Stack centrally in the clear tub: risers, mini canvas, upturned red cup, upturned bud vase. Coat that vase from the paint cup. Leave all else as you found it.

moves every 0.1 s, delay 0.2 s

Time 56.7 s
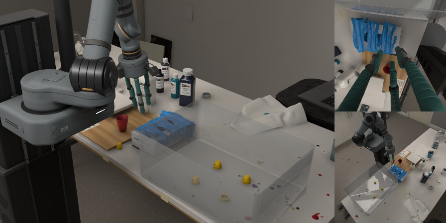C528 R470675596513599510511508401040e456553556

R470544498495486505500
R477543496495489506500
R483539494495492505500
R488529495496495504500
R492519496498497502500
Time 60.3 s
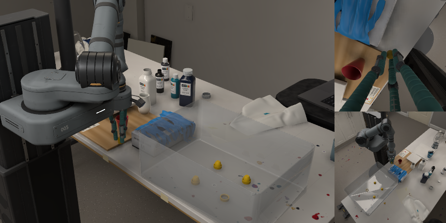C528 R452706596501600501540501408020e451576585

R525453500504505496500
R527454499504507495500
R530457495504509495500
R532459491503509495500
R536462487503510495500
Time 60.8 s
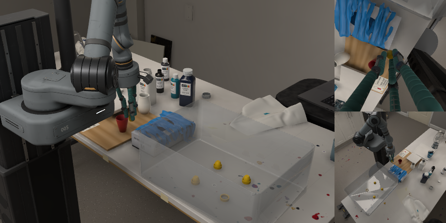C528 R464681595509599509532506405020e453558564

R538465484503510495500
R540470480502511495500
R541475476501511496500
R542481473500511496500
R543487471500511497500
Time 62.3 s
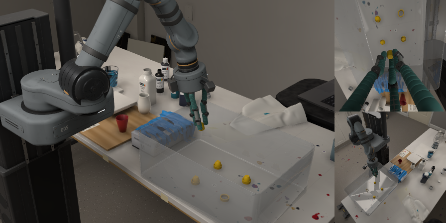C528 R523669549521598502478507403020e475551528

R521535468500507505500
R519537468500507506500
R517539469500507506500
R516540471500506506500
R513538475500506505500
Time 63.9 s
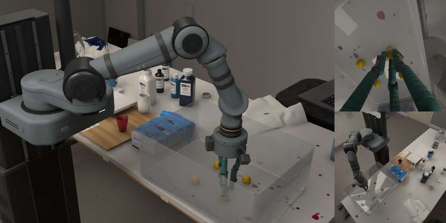C528 R541706519500600500455500411020e508584514

R500508500
R500508500
R501507500
R500507500
R500506500500500500520
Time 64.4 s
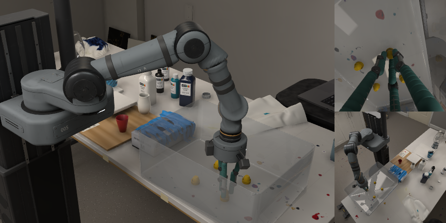C528 R541710518500600500455500411020e509588514

R500506499
hold
R500500500
hold
R500500500
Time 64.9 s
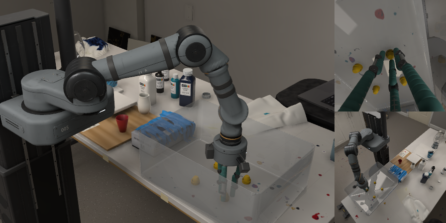C528 R541713518500600500455500411033e510590514

hold
hold
R500492500
R500484501499500500500
R501474508497499499500
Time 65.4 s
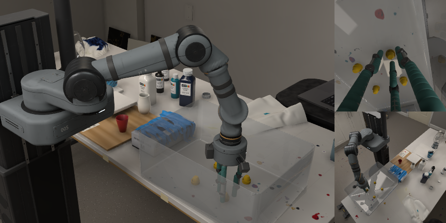C528 R541713518500600500455500411040e510590514

R502467517495498498518
R503462527492496497500
R503460533490495496500
R502459535488494495500
R501458535487493494500
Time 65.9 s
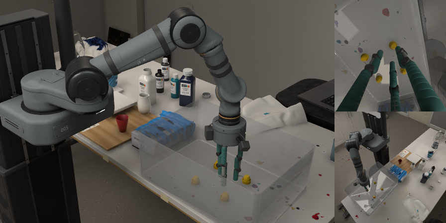C528 R541698525503600494458495409044e505578521

R499458534487493494500e477482536
R497458533486493494500
R494458531485493493500
R492459531484493493500
R488462529483492493500
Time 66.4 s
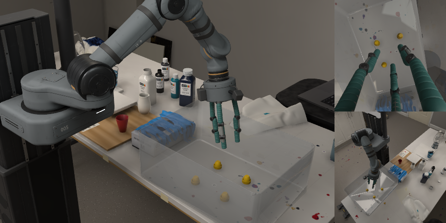C528 R541675543516595472468479408058e494566541

R485466526483492492500
R481471523484492492500
R478477520484492492500
R474485518483492492500
R471491517483493493500
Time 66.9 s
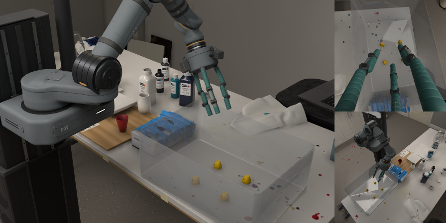C528 R535656557534580451476457413058e481560559

R469498514484493493500
R469504511486494494500
R475506507489495495500
R483506504493497497500
R491504502496499499500
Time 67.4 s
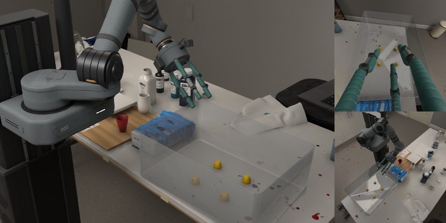C528 R519652566551559437480437425058e469564578

hold
hold
hold
B499500500
B495500501
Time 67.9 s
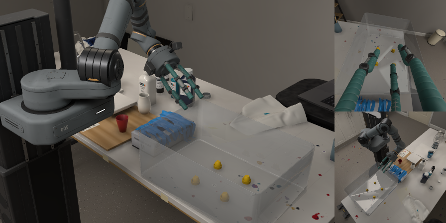C528 R515654568554552434480432430058e465568584

B487501504
B476502507
B466503509
B458504511
B451505513
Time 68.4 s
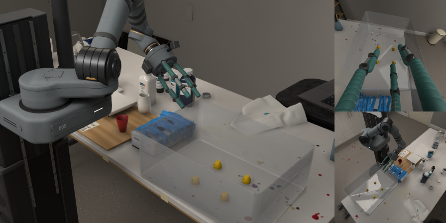C528 R511654572554553435481432429058e461568589

B445506515
B440507517
B436508518
B433510518
B432511518
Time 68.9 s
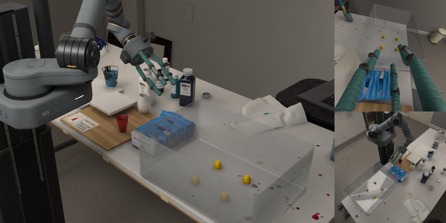C528 R491654598558553438484432428058e440568612

B432511519
B434512519
B437513517
B441513516
B447512515
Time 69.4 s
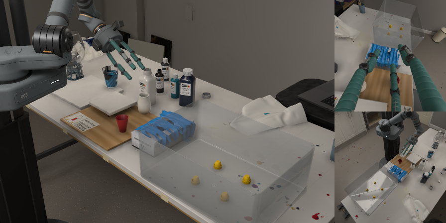C528 R462654633562552442489432427058e411568643

B454511513
B462510511
B470508508
B479505506
B489503503
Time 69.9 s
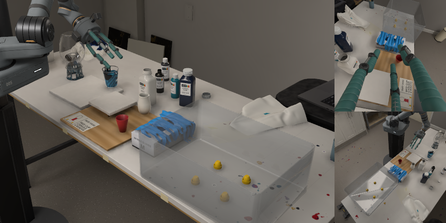C528 R440654660565552445493432427058e389568667

hold
hold
hold
hold
hold
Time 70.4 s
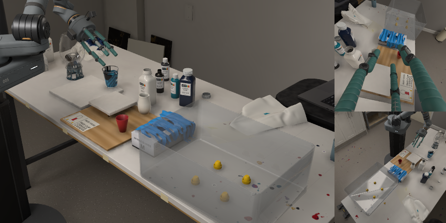C528 R436654665566552446494432427058e384568672

hold
hold
hold
hold
R493501501498499500500
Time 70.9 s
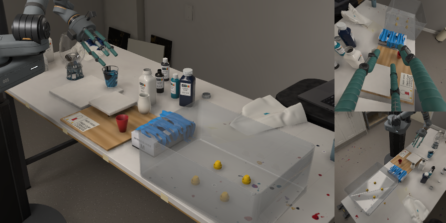C528 R436654665566553446494432427058e384568672

R485503502495497500500
R474506507491495501500
R466509512488494501500
R461514518486493501500
R459518523485493501500
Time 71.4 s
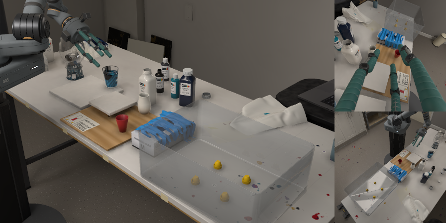C528 R428656667568548445499425433058e379570676

R461522527486494501500
R465526529486494502500
R472532528486495502500
R480538527486495502500
R490544523487495502500
